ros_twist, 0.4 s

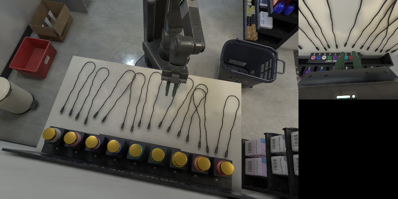R 440 -258 136, 46 -38 -81, 58 81 -5, 21. Base. Camera 662 -495 882, -30 17 -94, 47 88 1

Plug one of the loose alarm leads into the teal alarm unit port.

twist: {linear: {x: 0.111, y: -0.106, z: -0.093}, angular: {x: -0.13, y: -0.29, z: -0.56}}
gripper: {position: 0.021}
cmd_vel: {linear: {x: 0.000, y: 0.000}, angular: {z: 0.000}}
